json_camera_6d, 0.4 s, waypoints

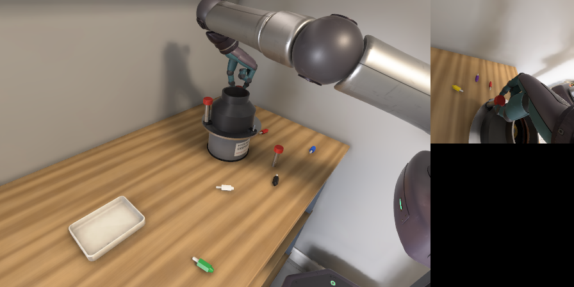R 77 -184 762, -9 80 59, 96 -9 26, 11, tips 14 29 124, 16 65 125, 7 45 63, -10 42 56, -22 42 51. Base. Camera 483, 8 -81 -58
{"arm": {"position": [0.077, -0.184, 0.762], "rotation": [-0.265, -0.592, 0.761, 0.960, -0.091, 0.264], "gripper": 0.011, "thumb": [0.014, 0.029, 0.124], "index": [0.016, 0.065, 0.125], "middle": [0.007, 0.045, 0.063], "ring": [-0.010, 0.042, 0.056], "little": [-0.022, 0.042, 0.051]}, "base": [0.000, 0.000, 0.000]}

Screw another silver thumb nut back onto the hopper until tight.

{"arm": {"position": [0.077, -0.184, 0.760], "rotation": [-0.236, -0.586, 0.775, 0.968, -0.076, 0.238], "gripper": 0.000, "thumb": [0.019, 0.045, 0.120], "index": [0.018, 0.049, 0.121], "middle": [0.007, 0.045, 0.063], "ring": [-0.010, 0.043, 0.056], "little": [-0.021, 0.042, 0.051]}, "base": [0.000, 0.000, 0.000]}
